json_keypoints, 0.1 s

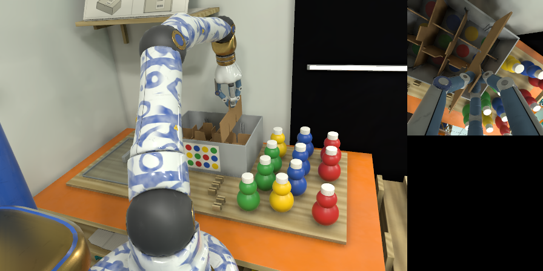R 671 88 235, 18 0 -98, 1 -100 0, 0, tips 0 -9 146, 6 4 146, -5 4 146. Base. Camera -252 -242 617, 80 39 -45, 39 -92 -9
{"arm": {"points": [648.9, 87.8, 352.7, 670.6, 98.4, 234.7, 670.7, 78.4, 234.6], "thumb": [0.0, -8.7, 146.4], "index": [5.8, 4.1, 145.8], "middle": [-5.2, 4.0, 146.0]}, "base": [0.0, 0.0, 0.000]}

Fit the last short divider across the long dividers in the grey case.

{"arm": {"points": [654.8, 87.5, 344.8, 673.3, 107.7, 226.3, 673.5, 68.0, 226.2], "thumb": [0.0, 13.3, 132.4], "index": [-15.8, -12.1, 127.4], "middle": [16.4, -13.3, 127.0]}, "base": [-0.1, 0.1, 0.000]}
